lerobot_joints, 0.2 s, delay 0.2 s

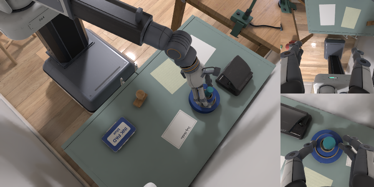R joints -15 85 212 -1 -48 82, 800 32 862, 58 15 -80, 37 -92 10, 62, tips 0 -37 146, 12 48 147, -12 37 147. L joints 3 115 117 0 -115 87, 536 195 1097, 0 0 -100, 0 -100 0, 126, tips 0 75 145, 12 -74 147, -12 -74 147. Torso joints 603. Camera 829 -354 1585, -27 29 -92, 75 66 -1
{"right_j1.pos": -15.3, "right_j2.pos": 85.1, "right_j3.pos": 212.0, "right_j4.pos": -0.9, "right_j5.pos": -48.3, "right_j6.pos": 82.0, "right_grip.pos": 49, "right_thumb_x.pos": 0.0, "right_thumb_y.pos": -36.8, "right_thumb_z.pos": 145.6, "right_index_x.pos": 11.5, "right_index_y.pos": 48.5, "right_index_z.pos": 147.0, "right_middle_x.pos": -11.5, "right_middle_y.pos": 36.5, "right_middle_z.pos": 146.8, "left_j1.pos": 2.9, "left_j2.pos": 115.3, "left_j3.pos": 116.9, "left_j4.pos": 0.0, "left_j5.pos": -115.2, "left_j6.pos": 87.1, "left_grip.pos": 100, "left_thumb_x.pos": 0.0, "left_thumb_y.pos": 75.2, "left_thumb_z.pos": 145.4, "left_index_x.pos": 11.5, "left_index_y.pos": -74.1, "left_index_z.pos": 146.5, "left_middle_x.pos": -11.5, "left_middle_y.pos": -74.1, "left_middle_z.pos": 146.5, "t1.pos": 602.8}

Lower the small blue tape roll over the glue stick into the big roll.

{"right_j1.pos": -15.2, "right_j2.pos": 83.8, "right_j3.pos": 213.1, "right_j4.pos": -0.9, "right_j5.pos": -47.0, "right_j6.pos": 82.0, "right_grip.pos": 38, "right_thumb_x.pos": 0.0, "right_thumb_y.pos": -32.3, "right_thumb_z.pos": 145.1, "right_index_x.pos": 11.5, "right_index_y.pos": 48.8, "right_index_z.pos": 147.0, "right_middle_x.pos": -11.5, "right_middle_y.pos": 29.4, "right_middle_z.pos": 146.1, "left_j1.pos": 2.9, "left_j2.pos": 115.3, "left_j3.pos": 116.9, "left_j4.pos": 0.0, "left_j5.pos": -115.2, "left_j6.pos": 87.1, "left_grip.pos": 100, "left_thumb_x.pos": 0.0, "left_thumb_y.pos": 75.2, "left_thumb_z.pos": 145.4, "left_index_x.pos": 11.5, "left_index_y.pos": -74.1, "left_index_z.pos": 146.5, "left_middle_x.pos": -11.5, "left_middle_y.pos": -74.1, "left_middle_z.pos": 146.5, "t1.pos": 602.8}
